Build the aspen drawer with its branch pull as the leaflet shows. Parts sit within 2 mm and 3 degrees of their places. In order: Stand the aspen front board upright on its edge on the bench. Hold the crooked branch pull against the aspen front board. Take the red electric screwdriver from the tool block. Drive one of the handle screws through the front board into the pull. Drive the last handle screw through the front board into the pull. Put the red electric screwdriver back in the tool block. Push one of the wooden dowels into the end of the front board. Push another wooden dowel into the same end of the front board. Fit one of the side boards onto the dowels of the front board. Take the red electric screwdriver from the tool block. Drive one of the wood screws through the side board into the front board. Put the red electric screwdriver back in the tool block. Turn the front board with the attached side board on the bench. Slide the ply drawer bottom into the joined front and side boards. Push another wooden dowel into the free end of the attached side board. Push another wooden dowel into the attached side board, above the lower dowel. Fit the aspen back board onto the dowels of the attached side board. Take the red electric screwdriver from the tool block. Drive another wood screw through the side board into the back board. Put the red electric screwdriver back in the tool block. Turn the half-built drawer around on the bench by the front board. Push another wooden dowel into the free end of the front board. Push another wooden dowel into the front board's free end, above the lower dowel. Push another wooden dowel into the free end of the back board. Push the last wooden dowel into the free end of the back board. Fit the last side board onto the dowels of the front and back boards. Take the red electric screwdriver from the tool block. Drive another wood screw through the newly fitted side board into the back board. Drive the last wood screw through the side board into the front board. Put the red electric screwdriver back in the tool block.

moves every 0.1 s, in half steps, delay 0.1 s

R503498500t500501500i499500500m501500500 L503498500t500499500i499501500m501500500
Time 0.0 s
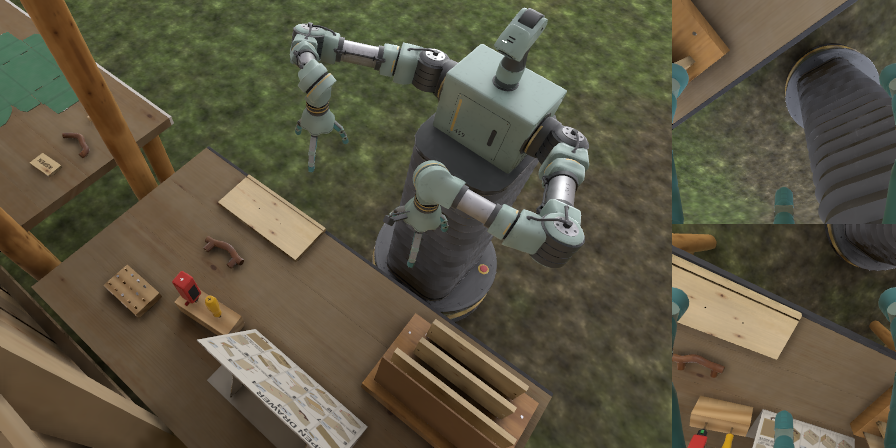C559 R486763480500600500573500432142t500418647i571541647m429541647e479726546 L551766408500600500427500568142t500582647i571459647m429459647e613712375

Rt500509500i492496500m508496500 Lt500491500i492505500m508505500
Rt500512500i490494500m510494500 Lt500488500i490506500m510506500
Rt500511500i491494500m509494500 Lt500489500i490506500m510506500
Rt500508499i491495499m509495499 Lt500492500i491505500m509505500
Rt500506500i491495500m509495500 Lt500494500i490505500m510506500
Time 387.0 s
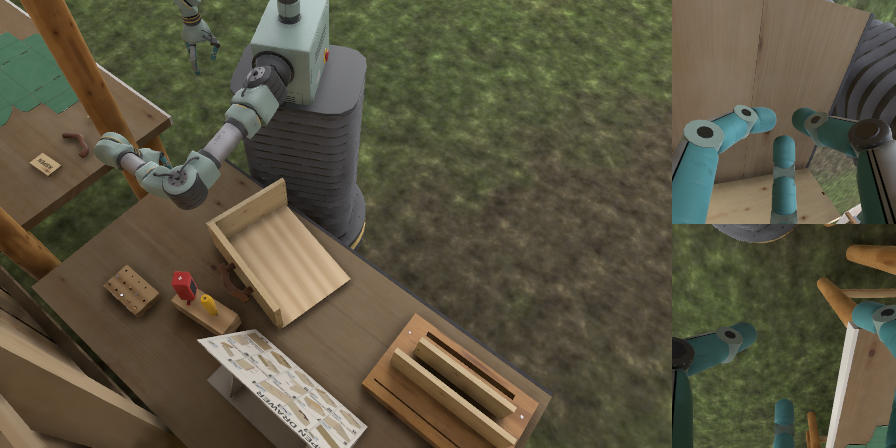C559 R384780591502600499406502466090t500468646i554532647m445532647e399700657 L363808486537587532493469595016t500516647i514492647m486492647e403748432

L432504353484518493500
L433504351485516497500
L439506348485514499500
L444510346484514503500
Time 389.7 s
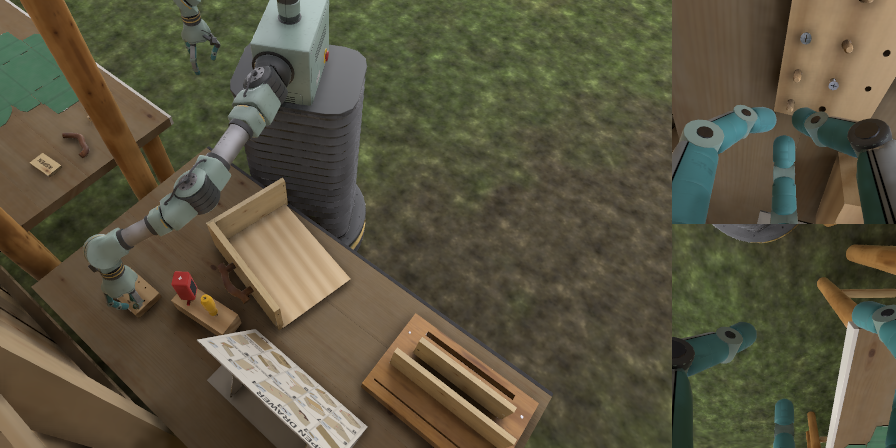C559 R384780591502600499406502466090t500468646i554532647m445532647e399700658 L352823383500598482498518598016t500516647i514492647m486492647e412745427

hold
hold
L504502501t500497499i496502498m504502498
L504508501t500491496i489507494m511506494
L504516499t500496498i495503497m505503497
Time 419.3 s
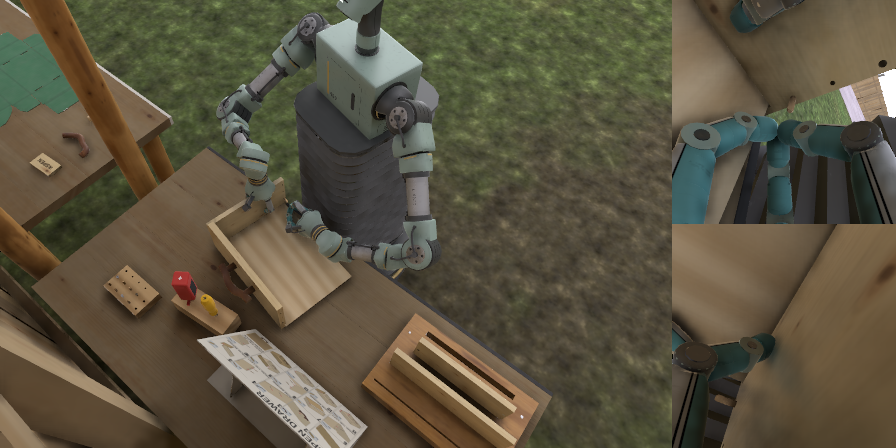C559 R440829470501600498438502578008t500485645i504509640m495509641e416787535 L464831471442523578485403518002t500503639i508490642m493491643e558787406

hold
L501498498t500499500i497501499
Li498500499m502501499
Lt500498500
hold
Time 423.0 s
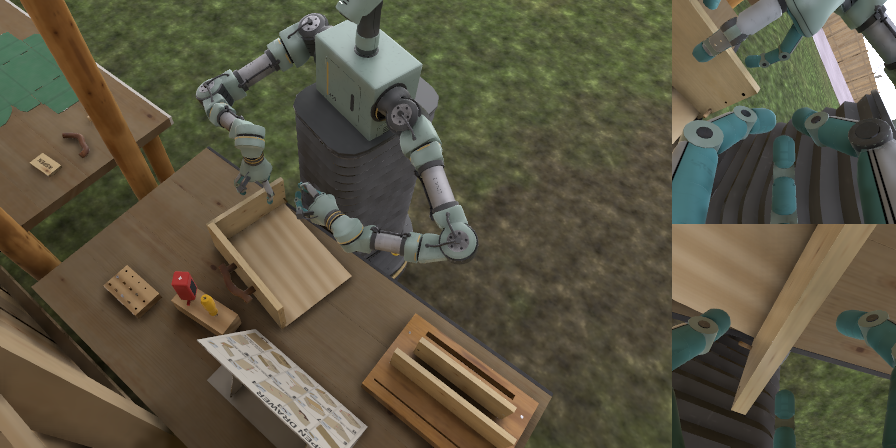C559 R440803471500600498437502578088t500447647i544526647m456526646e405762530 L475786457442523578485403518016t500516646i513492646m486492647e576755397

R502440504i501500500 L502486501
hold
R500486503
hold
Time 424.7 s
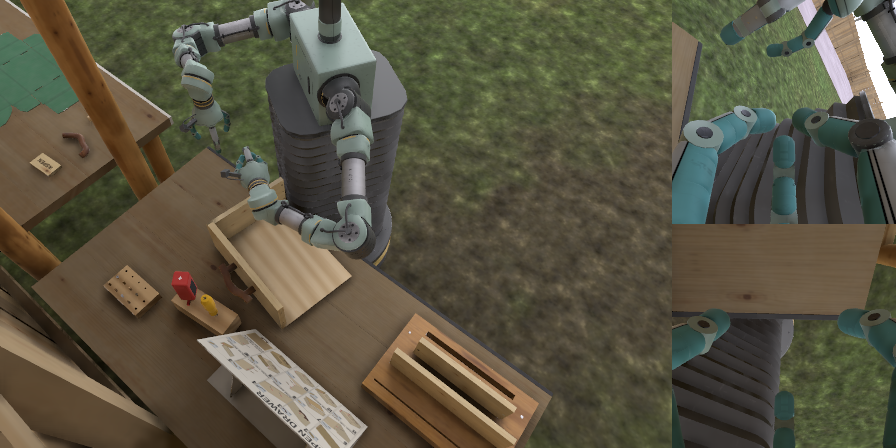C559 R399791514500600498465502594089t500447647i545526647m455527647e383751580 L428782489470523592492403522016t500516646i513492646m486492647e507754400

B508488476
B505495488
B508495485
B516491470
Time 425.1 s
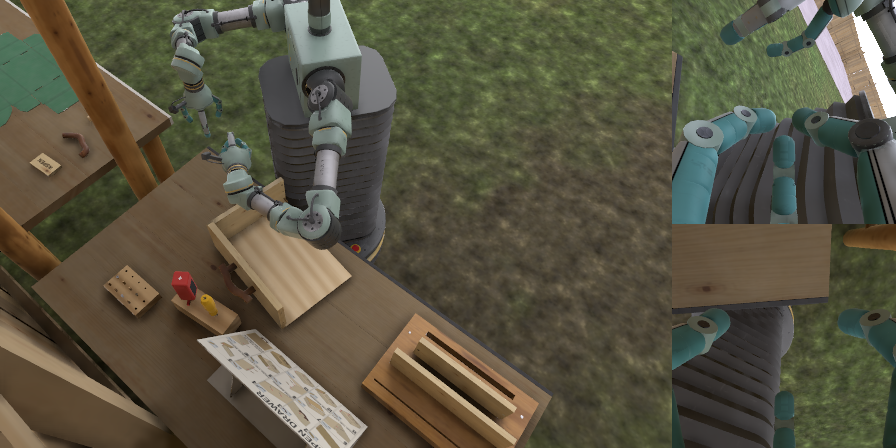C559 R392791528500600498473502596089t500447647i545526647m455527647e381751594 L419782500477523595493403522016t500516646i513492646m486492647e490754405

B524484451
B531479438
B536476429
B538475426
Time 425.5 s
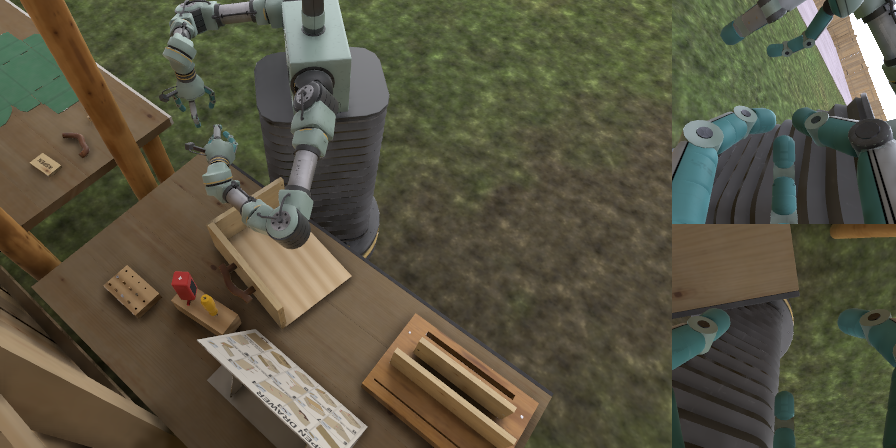C559 R381791542499600499484501599089t500447647i545526647m455527647e378751611 L405782511488522597496403522016t500516646i513492646m486492647e462754410

B536475426
B532477433
B527481443
B521486458
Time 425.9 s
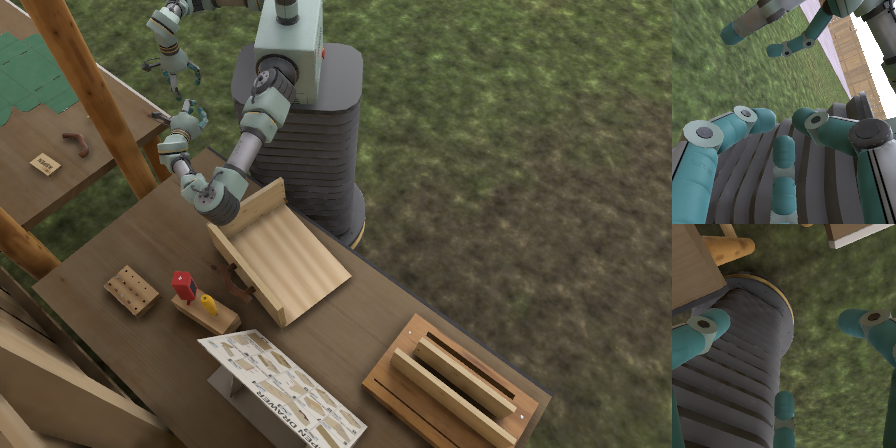C559 R365791572499600498504502600089t500447647i545526647m455527647e376751640 L382783538508523597501403523016t500516646i513492646m486492647e420754425

B513492475
R504496497
hold
hold
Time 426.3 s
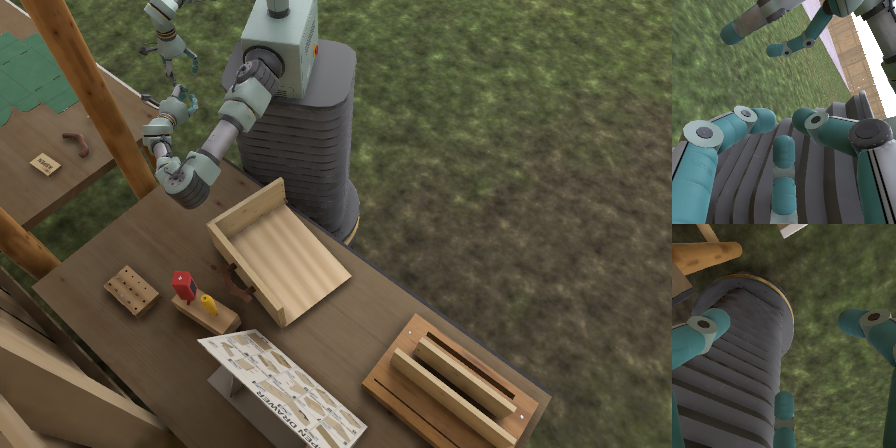C559 R361791586499600498513502599089t500447647i545526647m455527647e377751651 L375782550516523596503403523016t500516646i513492646m486492647e403754434

hold
hold
hold
hold
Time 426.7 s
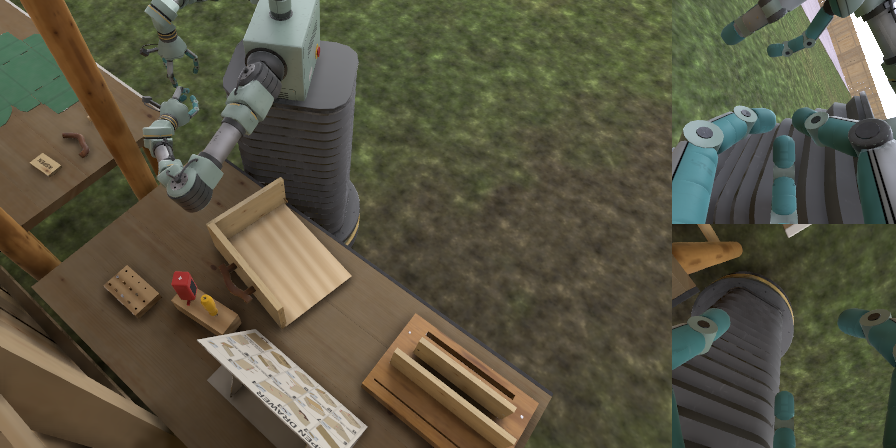C559 R362790584499600499512502599089t500447647i545526647m455527647e378751651 L376782548516523596503403523016t500516646i513492646m486492647e403754434

hold
hold
hold
hold
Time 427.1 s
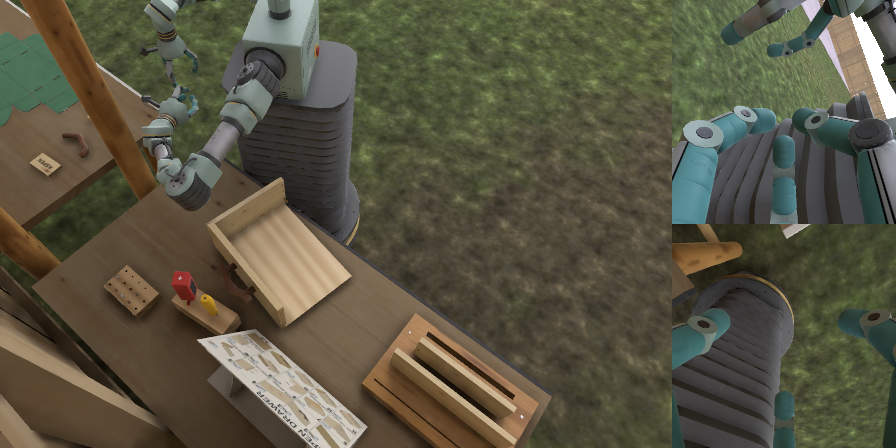C559 R362791584499600498513502599089t500447647i545526647m455527647e377751651 L376782549516523596503403523016t500516646i513492646m486492647e403754434

hold
L503506485497506496500
L506514464492512491500
L508530430485522482500
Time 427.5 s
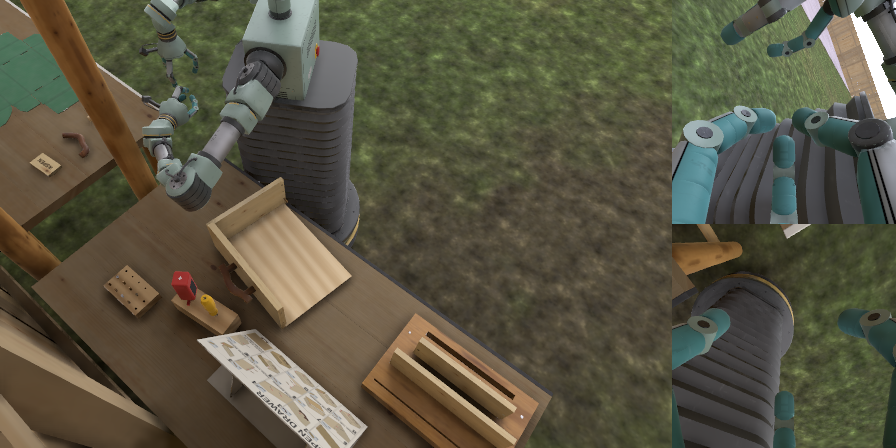C559 R362791584499600498512502599089t500447647i545526647m455527647e377751651 L376782549516523596502403523016t500516646i513492646m486492647e403754434

L508542399477532476500
L505548371471538473500
L502548355467542473500
L493540347464540478500
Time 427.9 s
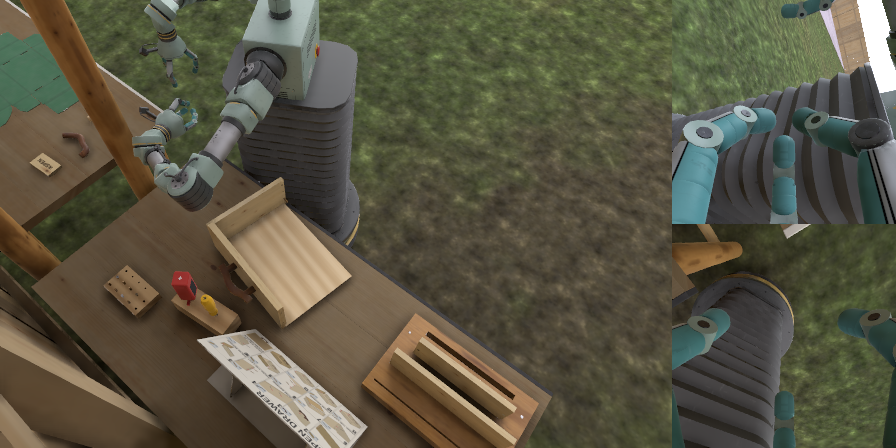C559 R362791584499600498513502599089t500447647i545526647m455527647e378751651 L377788536531529590497405532016t500516646i513492646m486492647e405752433

L486534342460538483500
L476526342459532489500
L467522341456528494500
L458518343455522500500e474478511
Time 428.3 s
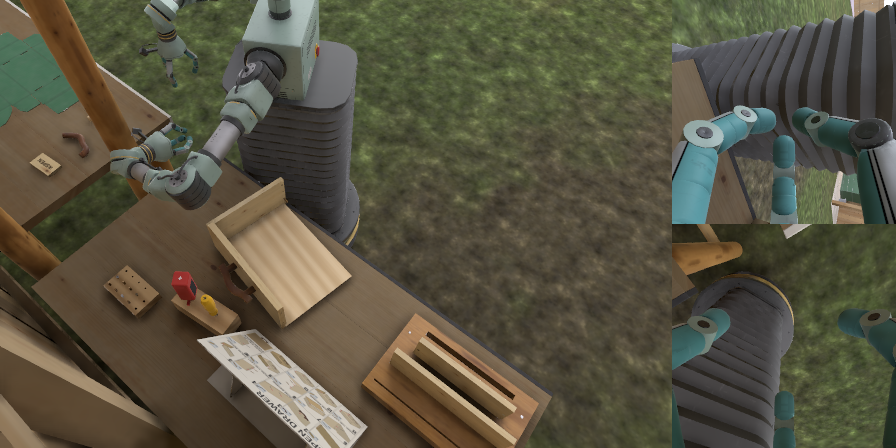C559 R362791584499600498513502599089t500447647i545526647m455527647e378751651 L376795512551541576496413550016t500516646i513492647m486492647e404750433

L452518344454518504500e468476514
L446516347455512508500
L442518348453508512500
L442520348454506516500
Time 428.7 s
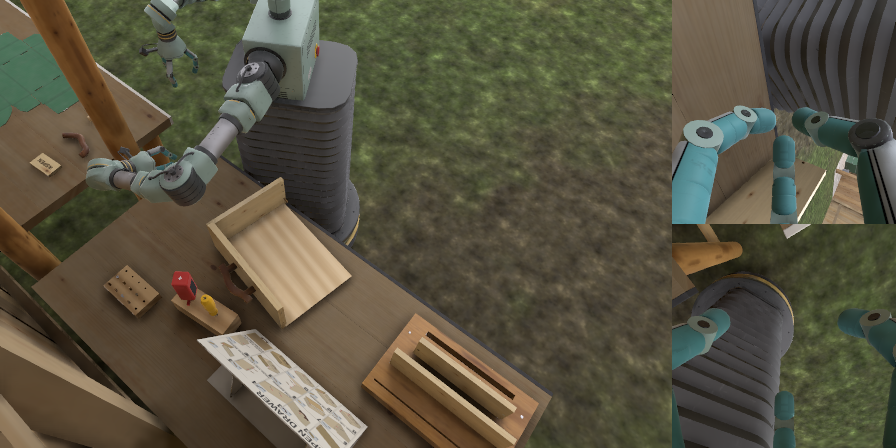C559 R362791584499600498513502599089t500447647i545526647m455527647e378751651 L369799488557556560502426568016t500516646i513492647m486492647e401747434

L441524350455504520500
L441526350453502523500
L443530350454500525500
L446532347454498525500
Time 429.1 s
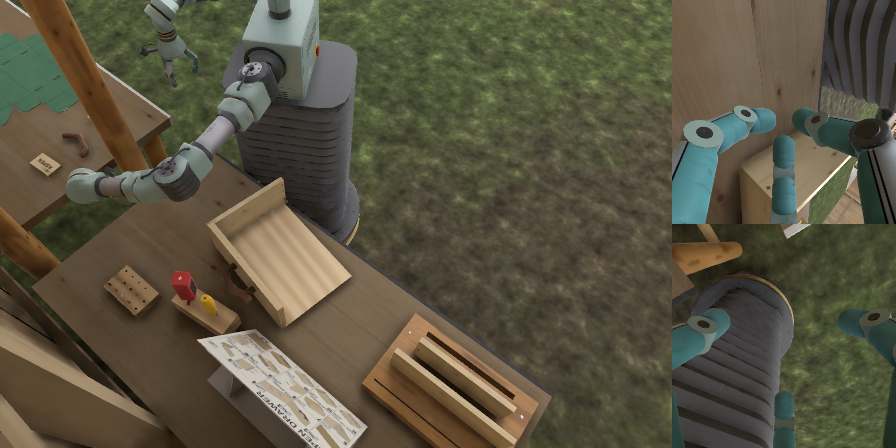C559 R362791584499600498513502599089t500447647i545526647m455527647e378751651 L360803465553573544508444582016t500516646i513492647m486492647e398743436

L450534346454496527500
L454536346454494529500
L458538345455492530500
L466538344453490535500
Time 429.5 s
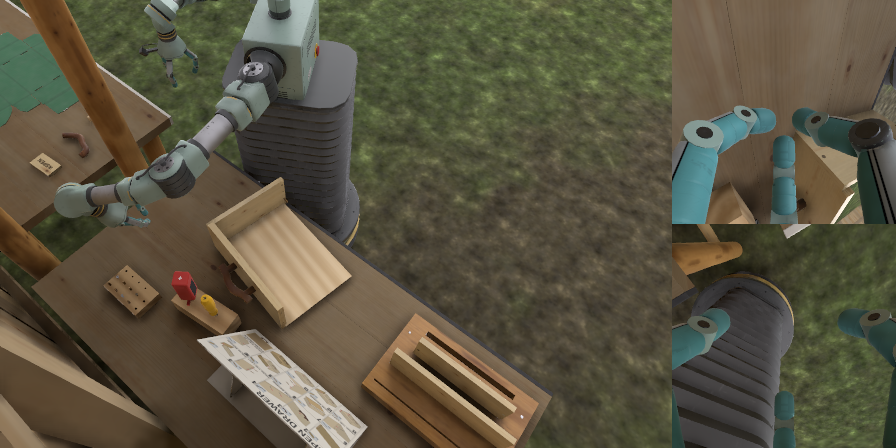C559 R362791584499600498513502599089t500447647i545526647m455527647e378751651 L351809442542586527512465593016t500516646i513492647m486492647e395742437

L474540342454488537500
L484538340454488539500
L492538341454486539500
L498534344456484538500
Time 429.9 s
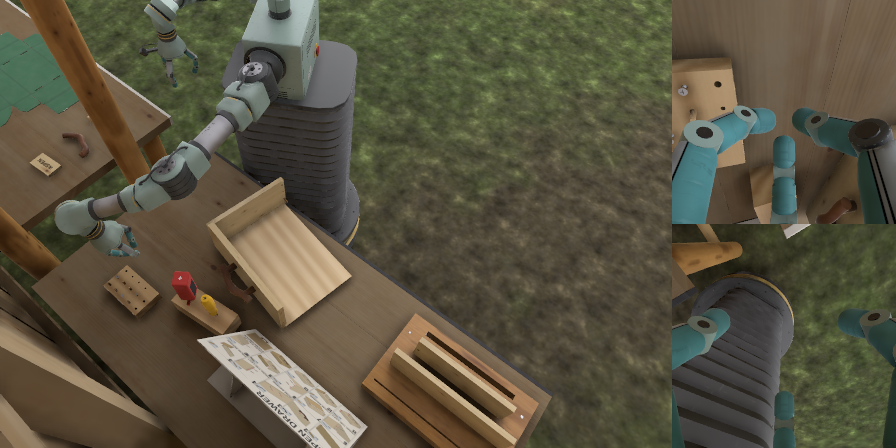C559 R362791584499600498513502599089t500447647i545526647m455527647e378751651 L346816418525596509510488599016t500516646i513492647m486492647e397744436

L506530351458484538500
L508524373463486533500
L509516403472490527500
L505508440481494518500
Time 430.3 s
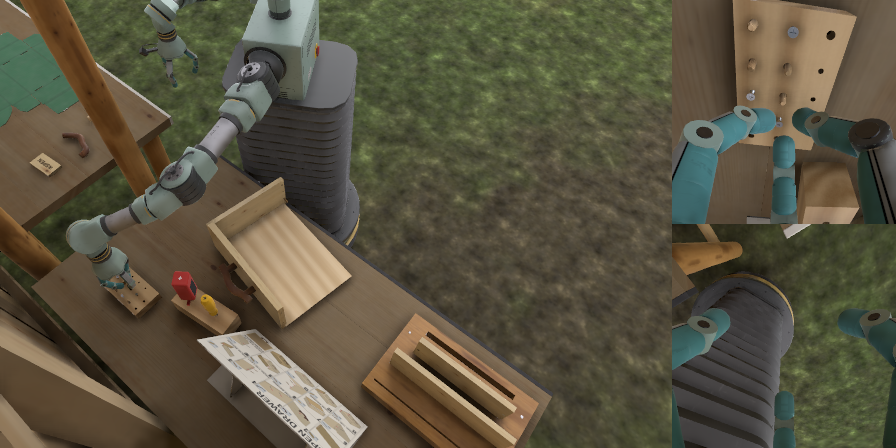C559 R362791584499600498513502599089t500447647i545526647m455527647e378751651 L346821395508599490502510599016t500516646i513492647m486492647e403745433

hold
L502498489495498505500
hold
hold
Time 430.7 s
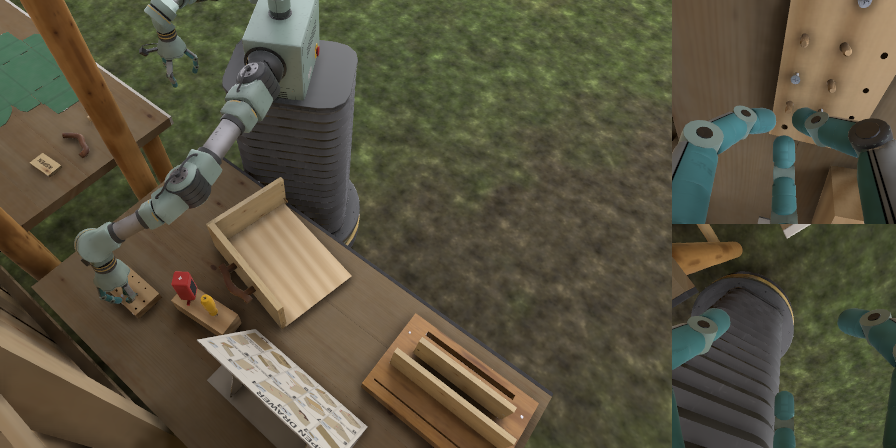C559 R362791584499600498513502599089t500447647i545526647m455527647e378751651 L346823387501598482498518598016t500516646i513492647m486492647e405746432

hold
hold
hold
L505494503
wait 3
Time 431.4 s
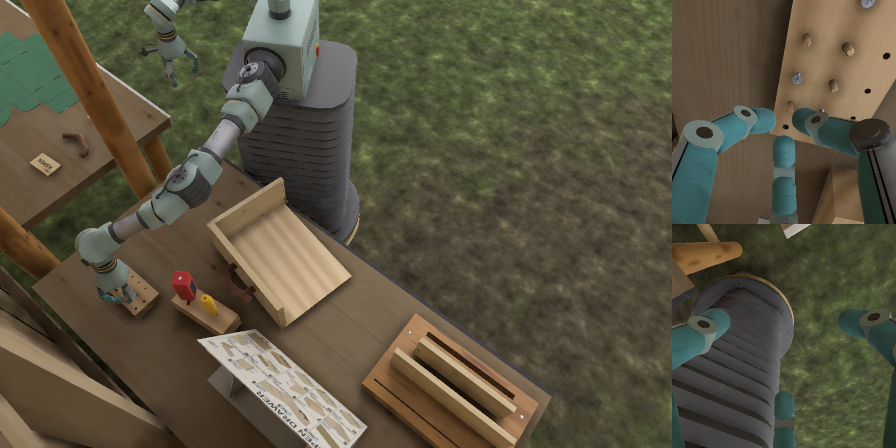C559 R362791584499600498513502599089t500447647i545526647m455527647e378751651 L346823387500598482498518598016t500516646i513492647m486492647e406746432

hold
L505502503t500498499i497503498m504502498
L505508503t500490496i488508493m513507493
L504518501t500496498i495503497m505503497
L504522501t500489495i487508492m513508492
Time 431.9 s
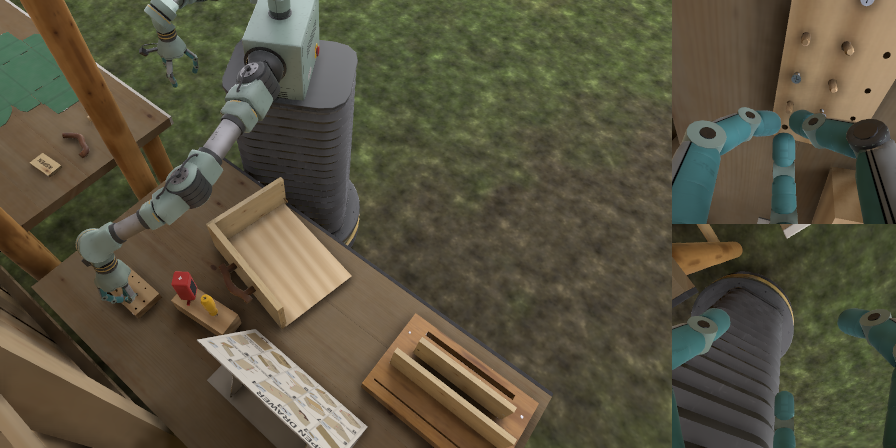C559 R362791584499600498513502599089t500447647i545526647m455527647e378751651 L346824387500598482498518598003t500511644i508496643m493496643e406746432

L504524501t500505502i505497503m495497503
L503522504t500497499i496502498m504502498
L503518504t500505503i506496504m494496504
L503512504
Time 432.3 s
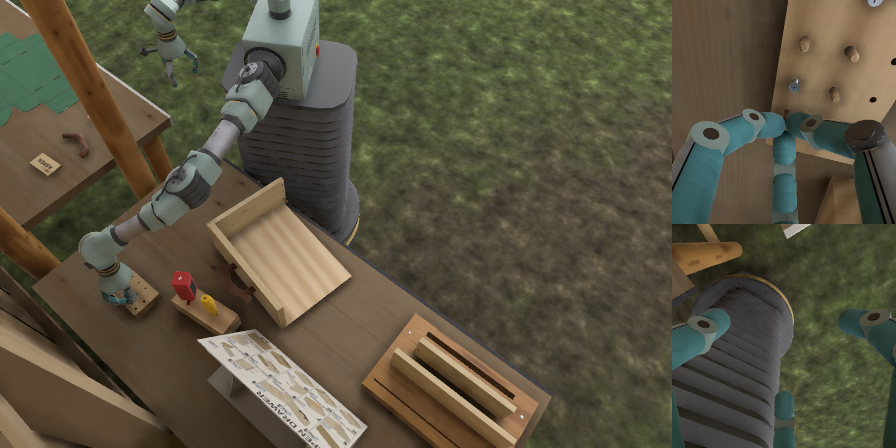C559 R362791584499600498513502599089t500447647i545526647m455527647e378751651 L346828387500598482498518598001t500510644i507497643m493496643e405748432

L504508501
hold
hold
L503498504
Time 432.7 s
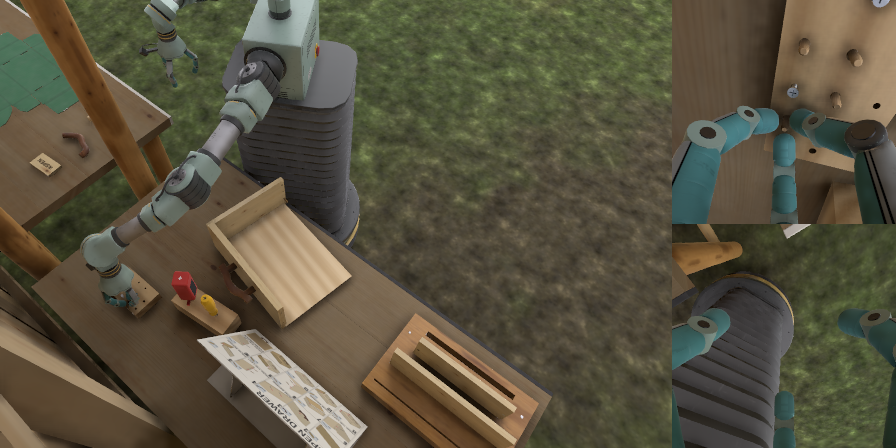C559 R362791584499600498513502599089t500447647i545526647m455527647e378751651 L346830387500598482498518598012t500514646i512493646m488493646e404749433

hold
hold
Lt500495500i496502500m504502500
L502500502
Li496502500m504502500
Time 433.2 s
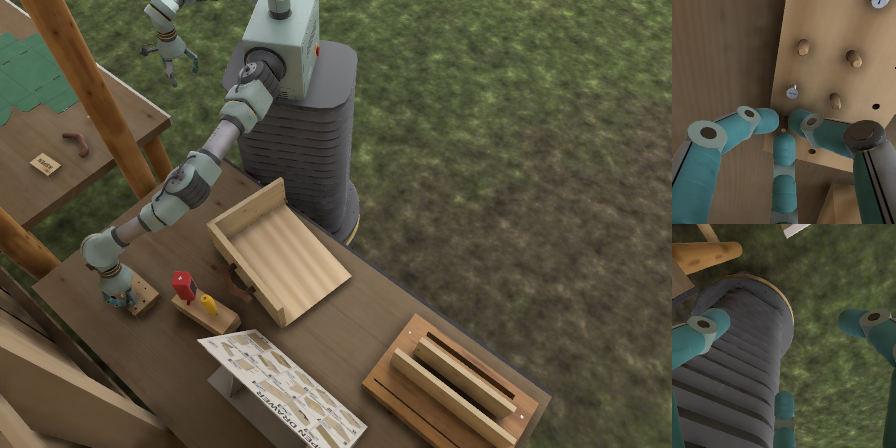C559 R362791584499600498513502599089t500447647i545526647m455527647e378751651 L346830387500598482498518598008t500511646i511494647m489494647e404749433

Lt500496500i495502500m505503500
Lt500499500i498501499m502501499
Lt500497498i494503496m506503496
Lt500494496i490506493m510506493
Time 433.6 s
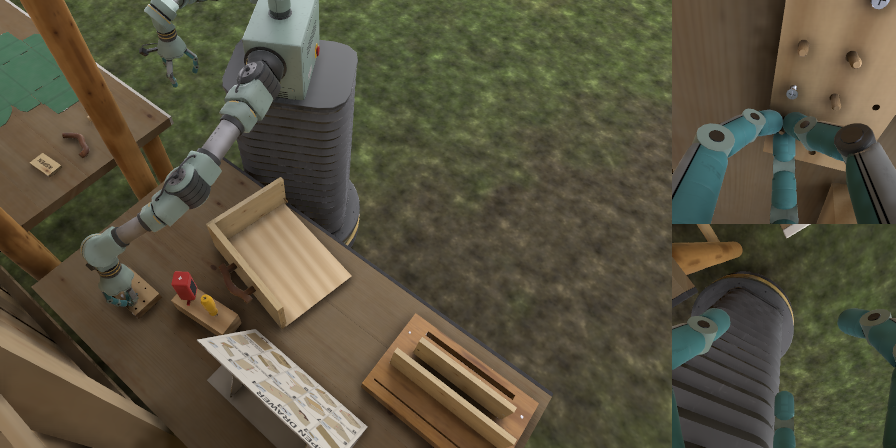C559 R362791585499600498513502599089t500447647i545526647m455527647e378751651 L346830387500598482498518598003t500508647i509495647m491495647e404749433

Lt500493496i489506493m511506493
hold
Li490505494
hold
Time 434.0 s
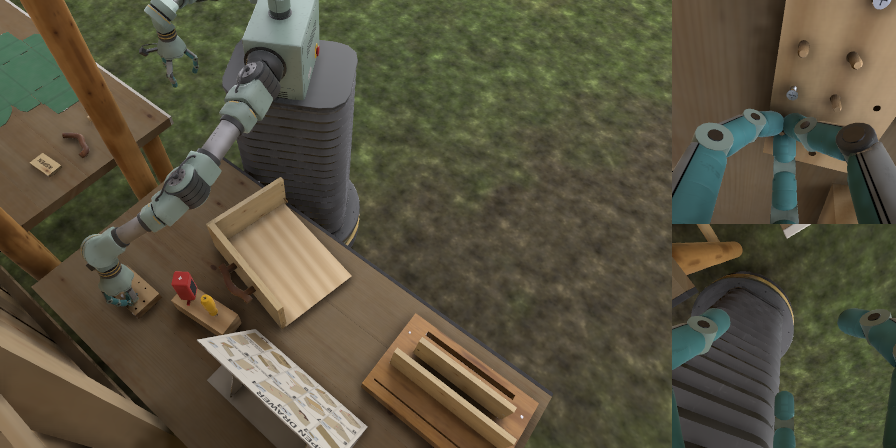C559 R362791584499600498513502599089t500447647i545526647m455527647e378751651 L346830387500598482498518598001t500508645i508496646m492496646e404749433

hold
L503494504
L503488504
L503480504
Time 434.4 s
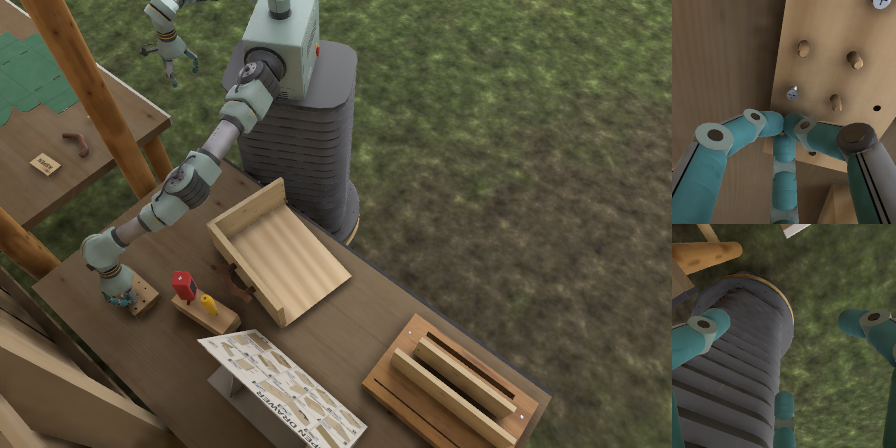C559 R362791584499600498513502599089t500447647i545526647m455527647e378751651 L346830387500598482498518598001t500508646i508496646m492496646e404749433

L504472501
L505462503
L503456506502500500500
L502450520508502499500
